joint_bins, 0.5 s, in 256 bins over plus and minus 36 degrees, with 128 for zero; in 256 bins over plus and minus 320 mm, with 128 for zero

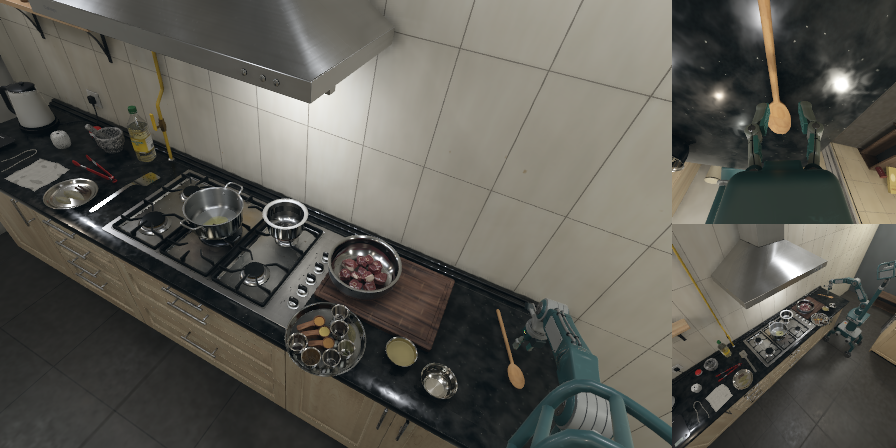R joints -8 39 75 0 66 -17, 615 81 953, 0 0 -100, 41 -91 0, 32. Base. Camera -262 401 2038, 66 30 -69, 49 -87 9

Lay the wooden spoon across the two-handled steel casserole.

125 139 123 128 122 131 118 128 128 128
